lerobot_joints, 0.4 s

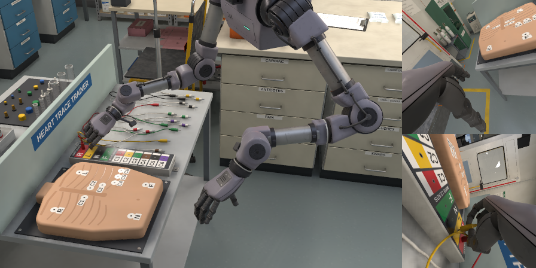R joints 9 1 76 54 -31 -102, 596 -193 59, 68 -11 -72, 46 83 32, 0, tips 9 38 108, 22 55 110, 5 45 64, -12 43 56, -28 40 51. L joints -34 37 124 15 -50 26, 330 383 141, 0 0 -100, -100 0 0, 96, tips 15 12 123, 26 -105 124, 5 -106 125, -16 -106 122, -40 -102 103. Torso joints 616. Base. Camera 736 1254 1044, -32 -77 -56, -92 39 -1
{"right_j1.pos": 8.6, "right_j2.pos": 0.9, "right_j3.pos": 76.3, "right_j4.pos": 53.9, "right_j5.pos": -31.4, "right_j6.pos": -101.6, "right_grip.pos": 0, "right_thumb_x.pos": 9.1, "right_thumb_y.pos": 37.7, "right_thumb_z.pos": 107.5, "right_index_x.pos": 21.6, "right_index_y.pos": 55.0, "right_index_z.pos": 109.6, "right_middle_x.pos": 5.0, "right_middle_y.pos": 44.7, "right_middle_z.pos": 63.6, "right_ring_x.pos": -11.8, "right_ring_y.pos": 42.8, "right_ring_z.pos": 56.5, "right_little_x.pos": -27.7, "right_little_y.pos": 40.0, "right_little_z.pos": 51.5, "left_j1.pos": -34.4, "left_j2.pos": 37.3, "left_j3.pos": 124.1, "left_j4.pos": 14.6, "left_j5.pos": -50.0, "left_j6.pos": 26.3, "left_grip.pos": 100, "left_thumb_x.pos": 15.0, "left_thumb_y.pos": 12.0, "left_thumb_z.pos": 123.1, "left_index_x.pos": 25.9, "left_index_y.pos": -105.4, "left_index_z.pos": 124.4, "left_middle_x.pos": 5.0, "left_middle_y.pos": -106.2, "left_middle_z.pos": 125.3, "left_ring_x.pos": -16.1, "left_ring_y.pos": -106.3, "left_ring_z.pos": 121.7, "left_little_x.pos": -39.7, "left_little_y.pos": -102.0, "left_little_z.pos": 103.2, "t1.pos": 616.2, "forward.pos": 0.0, "left.pos": 0.0, "turn_left.pos": 0.0}

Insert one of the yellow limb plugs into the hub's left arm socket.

{"right_j1.pos": 8.7, "right_j2.pos": 3.0, "right_j3.pos": 72.4, "right_j4.pos": 64.9, "right_j5.pos": -29.8, "right_j6.pos": -109.5, "right_grip.pos": 0, "right_thumb_x.pos": 19.6, "right_thumb_y.pos": 62.3, "right_thumb_z.pos": 90.8, "right_index_x.pos": 19.6, "right_index_y.pos": 29.9, "right_index_z.pos": 89.6, "right_middle_x.pos": 5.0, "right_middle_y.pos": 44.4, "right_middle_z.pos": 63.0, "right_ring_x.pos": -11.6, "right_ring_y.pos": 42.6, "right_ring_z.pos": 55.7, "right_little_x.pos": -27.3, "right_little_y.pos": 39.2, "right_little_z.pos": 51.3, "left_j1.pos": -34.8, "left_j2.pos": 37.5, "left_j3.pos": 124.3, "left_j4.pos": 14.5, "left_j5.pos": -49.9, "left_j6.pos": 26.7, "left_grip.pos": 100, "left_thumb_x.pos": 15.0, "left_thumb_y.pos": 11.9, "left_thumb_z.pos": 123.1, "left_index_x.pos": 25.9, "left_index_y.pos": -105.4, "left_index_z.pos": 124.4, "left_middle_x.pos": 5.0, "left_middle_y.pos": -106.2, "left_middle_z.pos": 125.3, "left_ring_x.pos": -16.1, "left_ring_y.pos": -106.3, "left_ring_z.pos": 121.7, "left_little_x.pos": -39.7, "left_little_y.pos": -102.0, "left_little_z.pos": 103.2, "t1.pos": 615.6, "forward.pos": -0.1, "left.pos": -0.2, "turn_left.pos": 0.0}
